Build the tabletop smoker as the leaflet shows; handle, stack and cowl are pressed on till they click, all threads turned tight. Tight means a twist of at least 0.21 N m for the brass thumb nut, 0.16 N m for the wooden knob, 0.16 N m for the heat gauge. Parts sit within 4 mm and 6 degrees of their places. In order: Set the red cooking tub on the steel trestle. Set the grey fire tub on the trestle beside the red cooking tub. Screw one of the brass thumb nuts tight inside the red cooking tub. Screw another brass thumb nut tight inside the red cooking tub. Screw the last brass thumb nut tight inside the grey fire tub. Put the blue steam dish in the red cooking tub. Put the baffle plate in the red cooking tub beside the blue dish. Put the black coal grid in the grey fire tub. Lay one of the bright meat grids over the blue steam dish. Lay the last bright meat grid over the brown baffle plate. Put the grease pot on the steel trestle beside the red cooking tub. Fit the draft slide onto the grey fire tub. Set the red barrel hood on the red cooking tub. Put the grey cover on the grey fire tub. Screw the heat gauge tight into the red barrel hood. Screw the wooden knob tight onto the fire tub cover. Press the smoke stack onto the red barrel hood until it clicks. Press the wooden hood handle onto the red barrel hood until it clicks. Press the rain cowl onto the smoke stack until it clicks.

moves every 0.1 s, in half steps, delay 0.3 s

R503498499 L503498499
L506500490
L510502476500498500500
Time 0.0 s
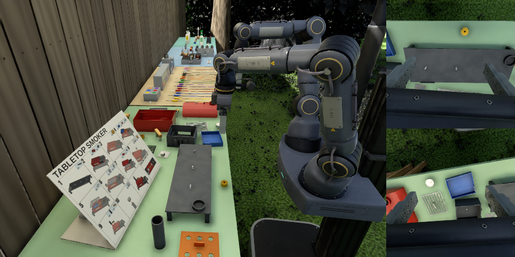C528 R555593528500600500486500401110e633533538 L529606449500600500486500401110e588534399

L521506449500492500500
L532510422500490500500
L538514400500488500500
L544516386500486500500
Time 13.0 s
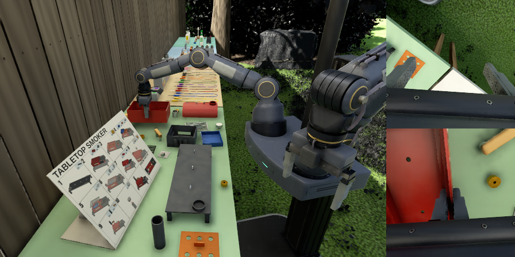C528 R437647554500600499495499400008e511564541 L567596353500600500555500416110e634515388

R502478501504500500500
R503460495504502500500
R511438474504510500500e513460494
R523432446504520500500e522438487
R535444416504530500500e524424468
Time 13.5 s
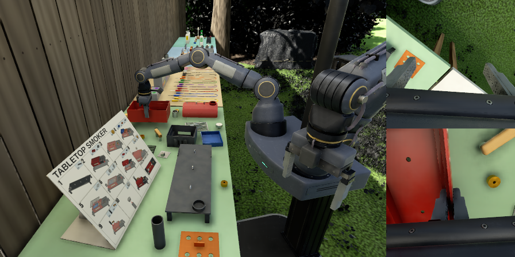C528 R437647554500600499495499400008e511564541 L567596353500600500555500416110e634515388

R544466394504538500500e525426457
R548484382503542499500e521440452
R550490381503544499500e517450447
R547494384503542499500e514458445
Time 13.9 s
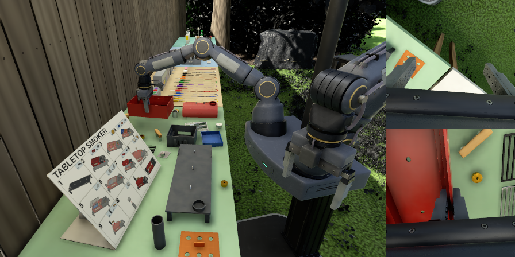C528 R441635543500600500480500402008e516551538 L567596353500600500555500416110e634515388

R548494382503542499500e511464442
R550494381501544498500e511470439
R550494383502544497500e510478436
R548494382502544497500e510480432
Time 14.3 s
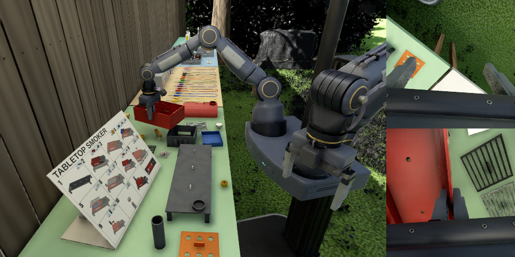C528 R452634514499600501446500416008e521537525 L567596353500600500555500416110e634515388

R547494384503542499500e508484431
R547494384503542499500e511488430
R549494385502542497500e510494427
R550496381500544496500e512498424
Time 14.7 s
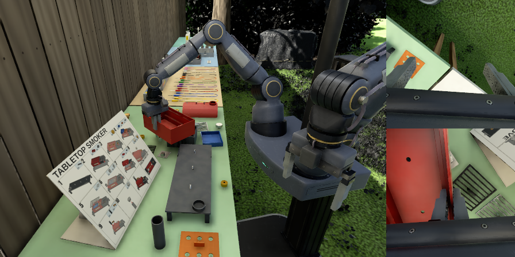C528 R461634491499600500423500436008e523533514 L567596353500600500555500416110e634515388

R547494384501544498500e513500422
R549494385501544498500e516504421
R548496387502542497500e518510422
R543506395500538496500e516518426
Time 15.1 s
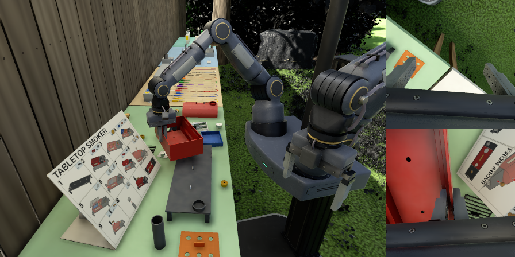C528 R470634465499600501406499465008e526531499 L567597353500600500555500416110e634515388

R538514411499534497500e512520433
R524520447499520497500e504520458
R512522479499508497500e493518480
R504514498e491512495
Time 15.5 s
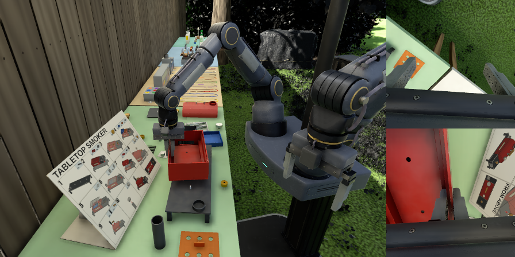C528 R480635440499600502400499497008e531533481 L567597353500600500555500416110e634515388

Re495504501
hold
R502494504
R502494504499500495500
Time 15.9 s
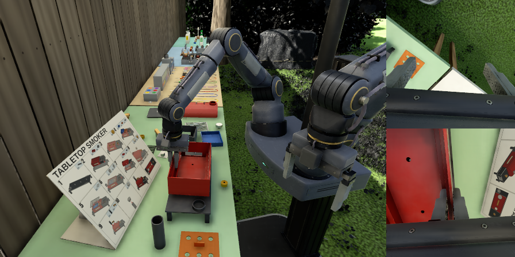C528 R483640432499600502400499508008e531536474 L567597353500600500555500416110e634515388

hold
R502498504498500496500
R503506506496500495500
R505512508
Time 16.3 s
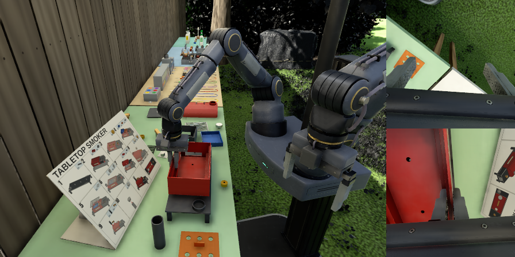C528 R483640432500600501400500507008e531536475 L567597353500600500555500416110e634515388

R504516505
R503516502
R502512504
R502508504499500495500
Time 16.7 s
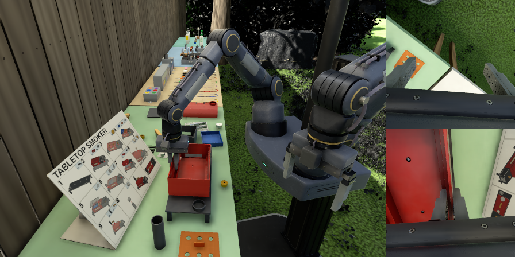C528 R483643433501600500400501507008e530537475 L567597353500600500555500416110e634515388

hold
hold
hold
R503502502499500502511
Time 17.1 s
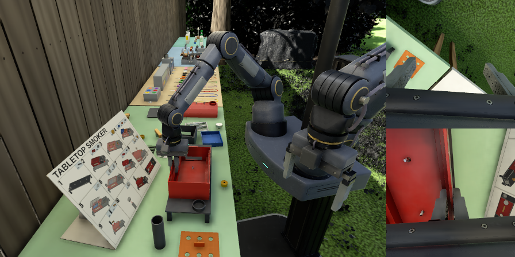C528 R483646433502600500400502507008e528538474 L567597353500600500555500416110e634515388

hold
hold
hold
hold
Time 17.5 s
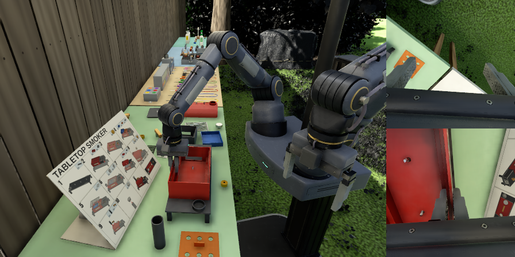C528 R483646433500600500400500507010e529538474 L567597353500600500555500416110e634515388

hold
R502490501
R501476503
R499452509
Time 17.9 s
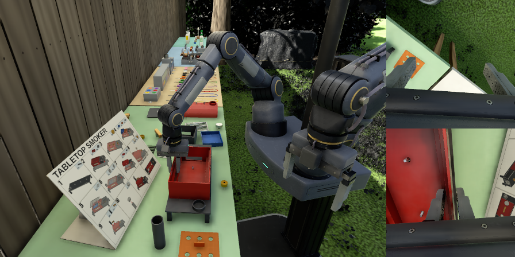C528 R483647433501600499400501508019e528538474 L567597353500600500555500416110e634515388

R499428521
R496426546500500500511
R489444582
R483472611500502500500
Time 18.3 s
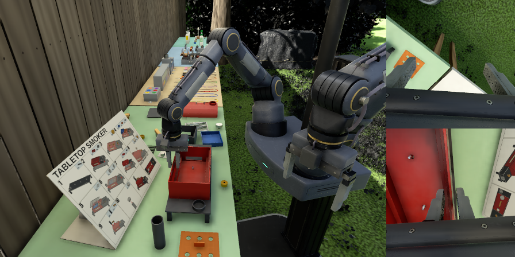C528 R483639434501600499400501508019e530536476 L567597353500600500555500416110e634515388

R483494623
R484508625500502500500
R484512625
R483512627501502498500
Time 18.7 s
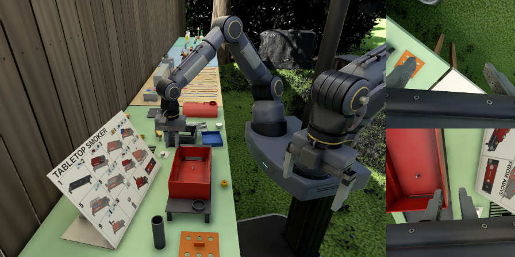C528 R480630456501600499400501508030e534526492 L567597353500600500555500416110e634515388

R483512627
R484512625500502500500
R484512625502504501500
R483512627e492508560
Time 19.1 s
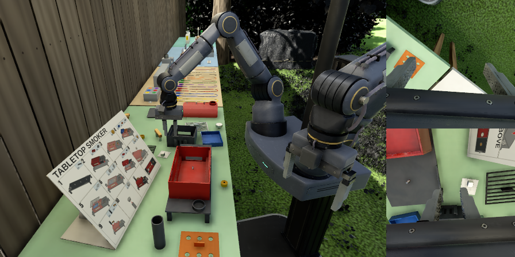C528 R477632480501600499400501510030e533525502 L567597353500600500555500416110e634515388

R483516623500502500500
R484528614
R489548589500502500500
R494554554
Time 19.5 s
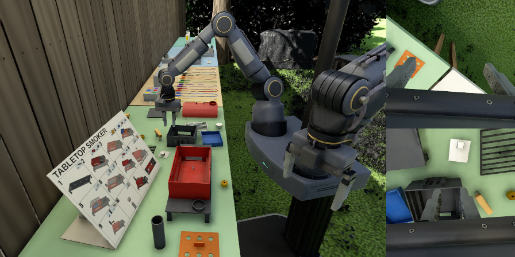C528 R473635507501600499401501511030e532526515 L567596353500600500555500416110e634515388

R499548525
R501528505
R502512501
hold
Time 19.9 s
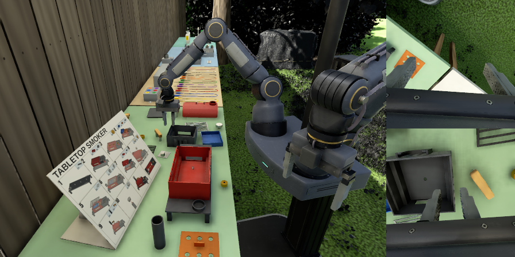C528 R471647524501600499401502512030e525533524 L567596353500600500555500416110e634515387

hold
R503514499501500503500
R502530497
R503540499502500501500
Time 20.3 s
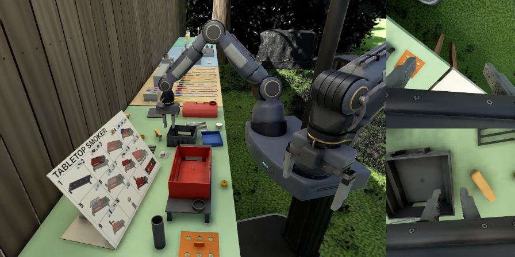C528 R471648524501600499401501513030e525533524 L567596353500600500555500416110e634515388

R500542500
R502540501
R503532499
R503518499
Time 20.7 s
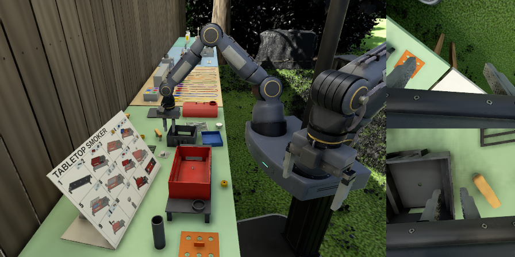C528 R471656524500600500401500513030e521537523 L567596353500600500555500416110e634515388

hold
hold
R502498501500500500470
R502498501
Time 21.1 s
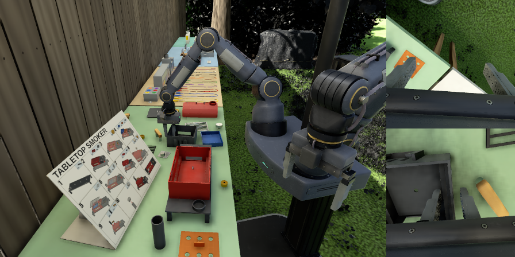C528 R471661524500600500401500512030e518540522 L567596353500600500555500416110e634515388

hold
hold
hold
hold
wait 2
